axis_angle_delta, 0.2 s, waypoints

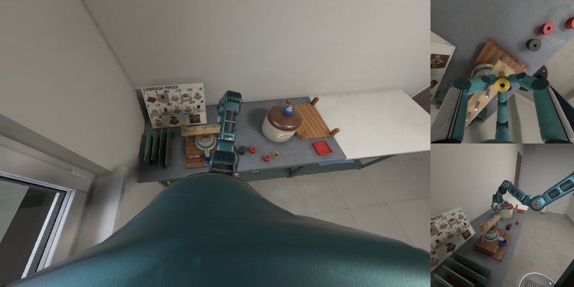R 605 -121 256, -1 0 -100, -99 -11 1, 24, tips 0 -21 151, 18 10 152, -16 9 152. Base. Camera 94 -8 913, 49 -6 -87, -11 -99 0

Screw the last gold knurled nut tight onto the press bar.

position: 0.3 0.1 0.0; rotation: 0.01 -0.07 -1.00 7.1; gripper: 1.1; thumb: 0.0 -0.1 0.0; index: 0.1 0.0 0.0; middle: -0.1 0.0 0.0
base: 0.0 0.0 0.0
